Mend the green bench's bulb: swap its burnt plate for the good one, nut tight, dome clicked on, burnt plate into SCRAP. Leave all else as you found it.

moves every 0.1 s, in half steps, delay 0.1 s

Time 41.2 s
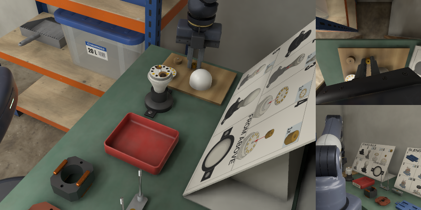C544 R530632429500600500599500483014e467529393

hold
R499498497
R499498497500500500515
R499498497500500500512
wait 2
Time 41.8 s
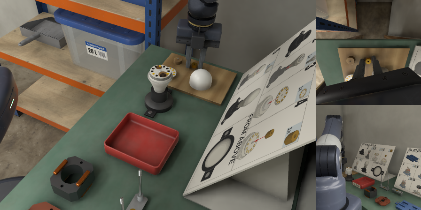C544 R530632429500600500599500483026e467529393

hold
hold
R498478499
R499454497500502500500
R497432497500508500500
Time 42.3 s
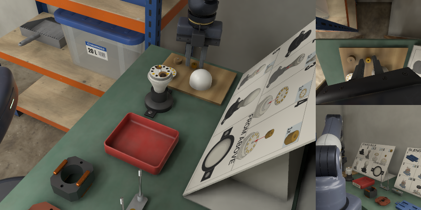C544 R530629429500600500599500483026e467528393

R494420493500516500534
R488416485500524500500
R482422474500532500500
R473436463500536500500
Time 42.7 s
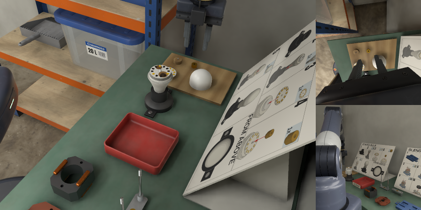C544 R528611426500600500594500466047e461516389

R465446451500536500500
R458464440500536500500
R453478436500536500500
R450490433500536500500
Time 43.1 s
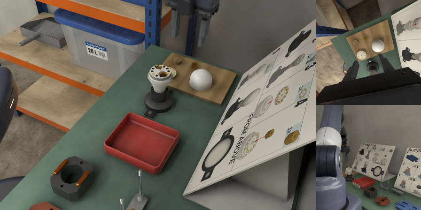C544 R520603414500600500581500442060e453503381

R450494433499534502500
R452498433499534502500
R453500436500532500500
R460506445500522500500
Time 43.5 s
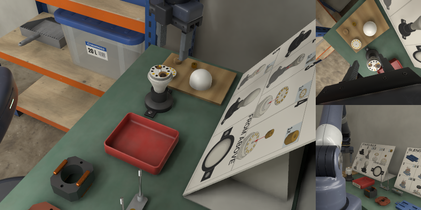C544 R510603401500600500566500425060e448497376

R470512459500510500500
R483522477
R491528490
R497528497
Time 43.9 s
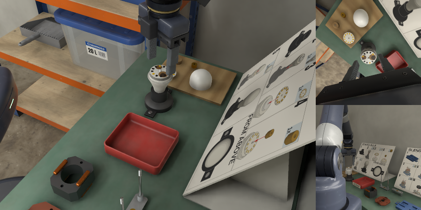C544 R505606394500600500560500420060e444493371

R499524497
R499514497
hold
R498498499
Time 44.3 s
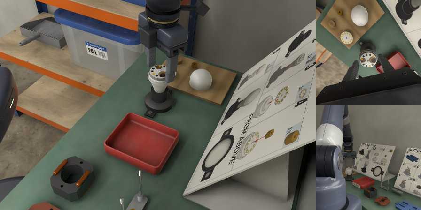C544 R505611394500600500560500420060e447495372

R498498499500500500483
hold
hold
hold
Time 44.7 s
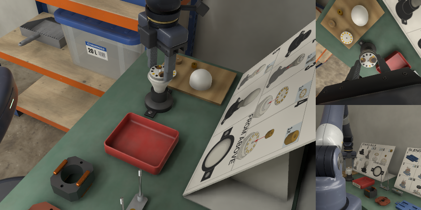C544 R505611394500600500560500420047e447495372

hold
hold
R498486499500500500495
R499474497
R497468486500504500500
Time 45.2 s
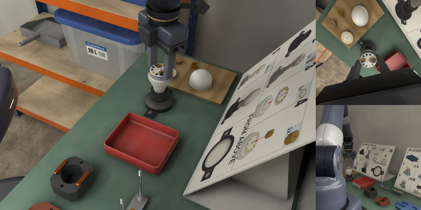C544 R505609394500600500560500420047e446495372

R490466469500510500500
R482478438500520500500
R475490412500528500500
R473502400500532500500
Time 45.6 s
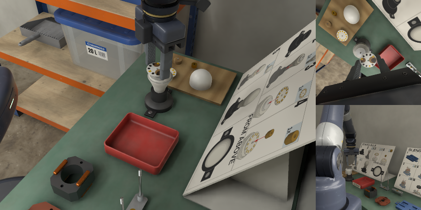C544 R502604382500600500549500413047e440490365

R471512400498534499500
R475538412498534499500
R478560426500534500500
R487574453499528502500
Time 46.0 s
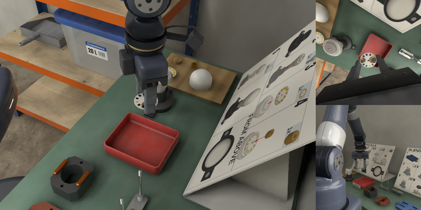C544 R497610364500600500527500404047e440489359

R492574476500520500500
R496556492498510499500
R496534499
R497516501
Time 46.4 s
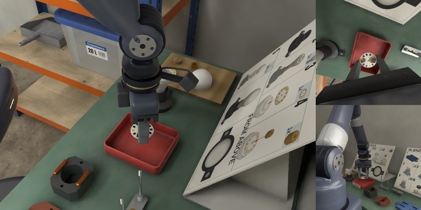C544 R496624360500600500515500401047e450495357

hold
hold
R501512498
R501524498
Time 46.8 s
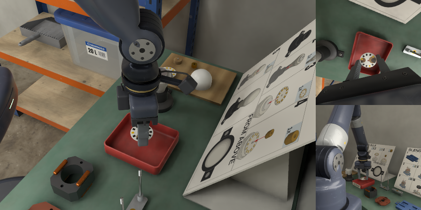C544 R496625360500600500515500401047e450496357

R500530500
R498530499
R498526499
R498518499
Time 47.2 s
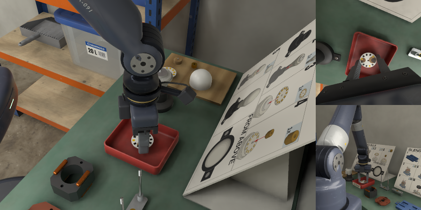C544 R496632360500600499515500401047e455499357

hold
R498502499
hold
hold
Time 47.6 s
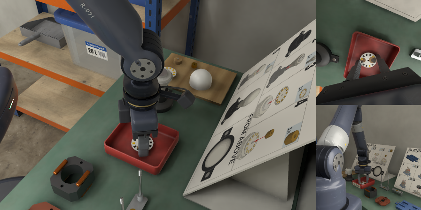C544 R496634360500600499515500401047e456501357

R499498497502500501514
R501498498502500501511
hold
hold
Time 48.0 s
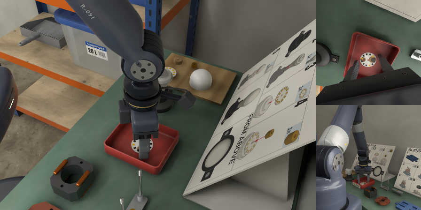C544 R496634360499600500515500401058e457501357

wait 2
R498478499
R498452499
R497426501499498497500
R501414504500496500506
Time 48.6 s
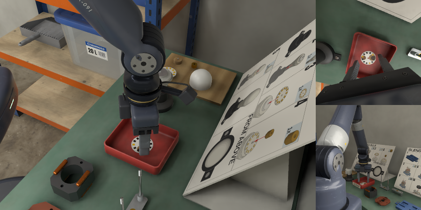C544 R496629360499600500515500401058e453498357

R505406521500490500500
R511412540500484500500
R515434565500482500500
R520456584500482500500
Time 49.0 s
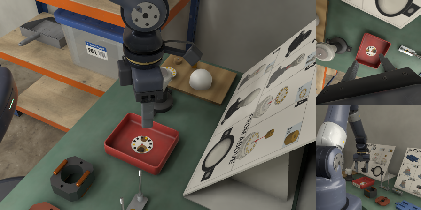C544 R497610364500600500522500403064e441489358

R524480596500480500500
R524494598500480500500
R525500601502482501500
R525500601502482501500
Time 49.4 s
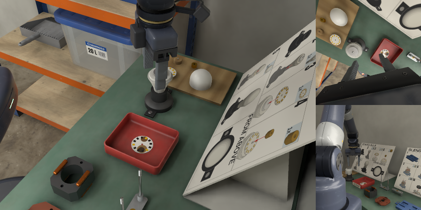C544 R502604384500600499536499407064e441490367

R524502598500480500500
R523506596500480500500
R522524591503482499500
R519546577503484499500
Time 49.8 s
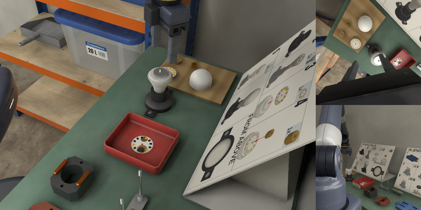C544 R508605406500600499549499413064e446496377

R513564552502488501500
R506566525500494500500
R500552506501498498500
R498532499
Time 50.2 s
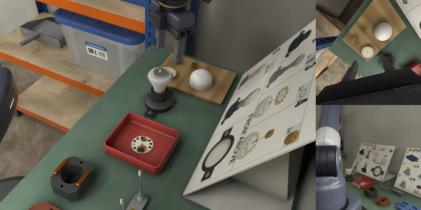C544 R511617418499600499557500418064e454506386

R499512497
R499502497
hold
hold
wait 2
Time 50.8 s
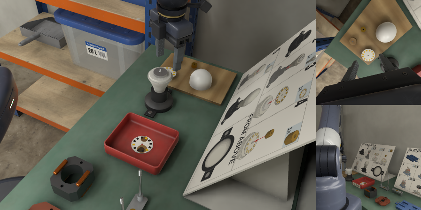C544 R511621419500600500557500418064e455508387

hold
R498512499500500500494
R498528499
R498536499
R499532497502500501504
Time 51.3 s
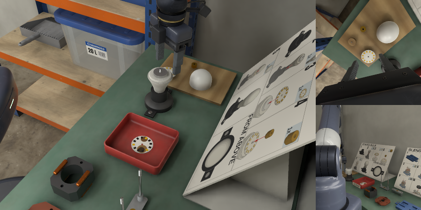C544 R511626419500600500557500418064e456510388

R499524497
R499518497
R498510499
hold
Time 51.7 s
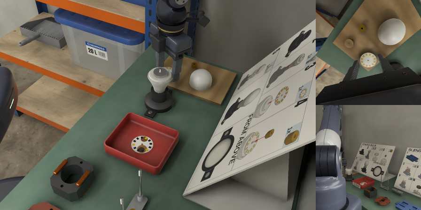C544 R511631419499600500557500418058e459513389

hold
R499498497500500500485
hold
hold
hold
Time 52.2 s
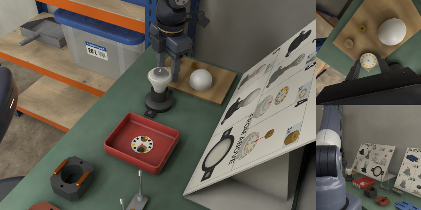C544 R511631419499600500557500418047e459513389

hold
R498498499500500500495
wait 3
R499486497
R499474497
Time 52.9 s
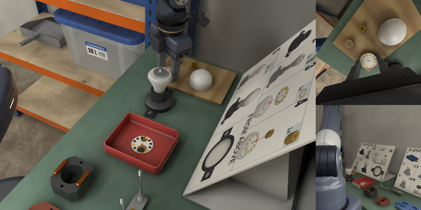C544 R511631419499600500557500418047e459513389

R499456497
R499442497500498500500
R499424497500494500500
R496414492500490500500
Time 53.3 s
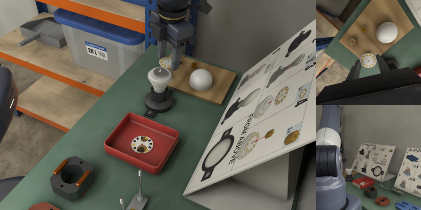C544 R511621419499600500558500418047e456509387

R492418469500488500500
R486434444500490500500
R479462422500490500500
R477486413500490500500
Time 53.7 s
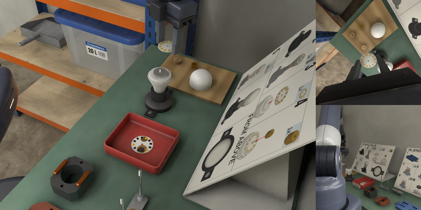C544 R509605410500600500564500423047e448499381

R480500420500492500500
R484506432
R490512458
R495516483
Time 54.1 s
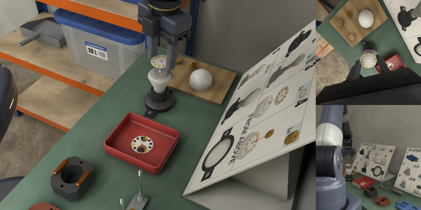C544 R506606395500600501568501426047e444494372

R498512495
hold
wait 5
R498500499
R498502499
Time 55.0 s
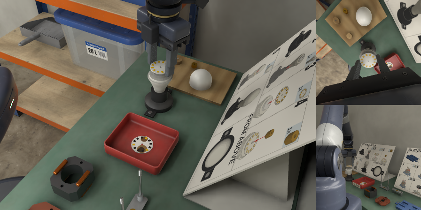C544 R505608394500600500568500426047e445494372

R498504499
R498504499
R498506499
R499506497
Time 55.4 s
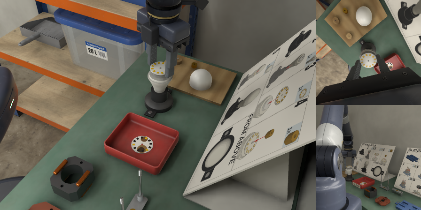C544 R505609394500600500568500426047e446494372

R499506497
R499508497
R498506499
R500502500
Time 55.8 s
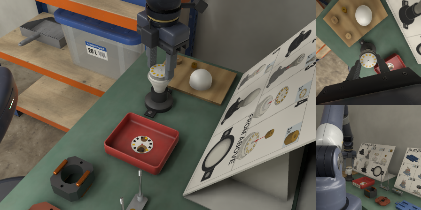C544 R505611394500600500568500426047e447495372

R498500499
hold
R499500497
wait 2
R498500499500500500514
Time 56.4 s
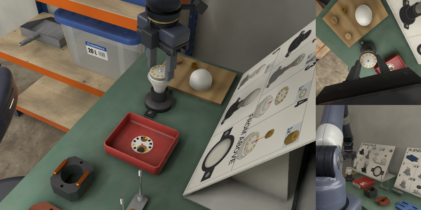C544 R505611394500600500568500426047e447495372

R498500499500500500511
hold
hold
hold
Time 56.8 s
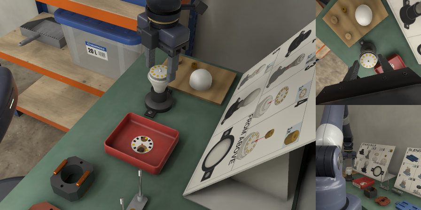C544 R505611394500600500568500426058e447496372

hold
R500474500
R504454506500496500500
R521458529500484500500
R541476556500470500474
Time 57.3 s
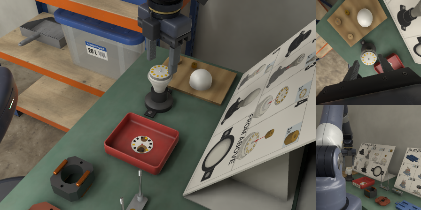C544 R506605395500600500570500428058e445494372

R550490572500464500500
R555496578500462500500
R555504578500462500500
R552512572500462500500
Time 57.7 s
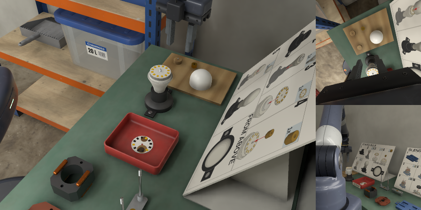C544 R518603411499600500586500450035e451501379

R549528569501462498500
R543544563501464498500
R532562546501470498500
R520568527502476501500
